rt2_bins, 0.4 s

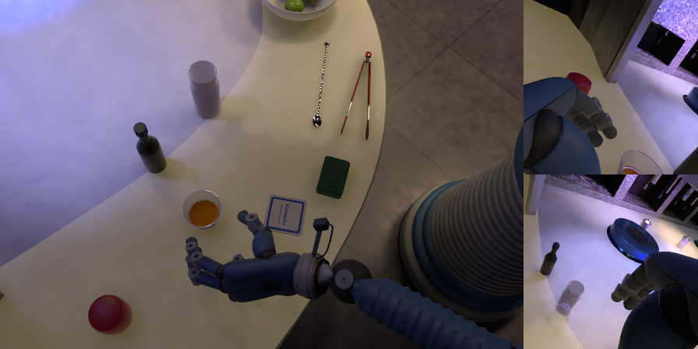R 766 -199 445, 0 0 -100, 100 0 0, 154, tips 26 -17 196, 37 167 199, 7 168 200, -22 168 194. L 986 265 87, 50 -69 -53, -81 -59 0, 102, tips 27 -9 198, 42 -137 200, 11 -138 200, -19 -65 106. Camera 894 572 1115, 0 -41 -91, -100 -4 1

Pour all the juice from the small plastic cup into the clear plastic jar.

0 128 128 128 128 128 128 0 128 128 128 128 128 128 128 128 128 128 128 128 149 99 106 128 128 128 98 128 125 128 128 129 128 128 129 128 128 128 128
